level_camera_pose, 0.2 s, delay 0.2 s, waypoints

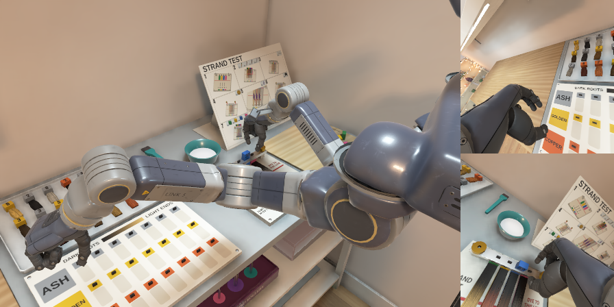R 91 600 947, -2 100 1, -58 -3 81, 17, tips 15 25 124, 15 69 125, 7 44 68, -10 40 61, -22 40 55. L -276 528 429, 1 100 0, 100 -1 -2, 36, tips 16 -21 124, 24 -72 126, 6 -72 125, -10 -40 66, -22 -39 60. Base. Camera 692, 2 56 83, 100 -3 0
R523650487498600501442497581017t500500500i500500500m500500500r500500500l500500500 L431632357501600500600499498036t500500500i500500500m500500500r500500500l500500500 B500500500

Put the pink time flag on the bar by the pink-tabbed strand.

R541648493499600501477498597017t500499500m500500505r500500502l501499504 L431632357500600500600500498036r500500499l501499500 B499500500
